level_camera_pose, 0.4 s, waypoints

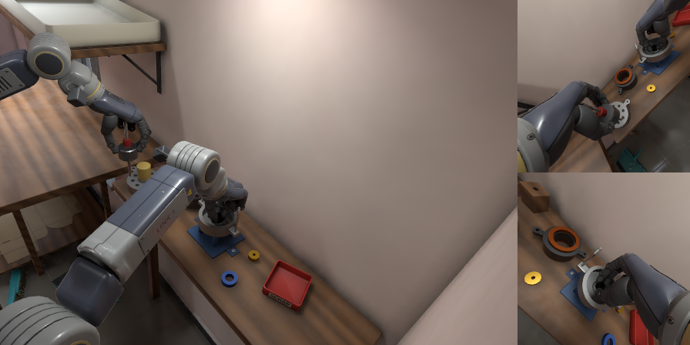R -13 515 526, 0 100 -1, 51 0 86, 9, tips 15 34 124, 24 59 125, 6 58 125, -10 40 65, -22 39 58. L -245 435 635, 0 100 0, -87 0 -50, 36, tips 15 -21 124, 24 -72 125, 6 -73 125, -10 -42 56, -22 -42 51. Base. Camera 587, 9 59 81, 99 -16 0
R497629381500600499551500586009t500500500i500500500m500500500r500500500l500500500 L439609409500600500413500450036t500500500i500500500m500500500r500500500l500500500 B500500500

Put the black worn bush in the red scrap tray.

R497627381500600500551500586000t502517494i498490497m500493497r500500496l501501496 L439608409500600500413500450022t503472492i498516496m501514495
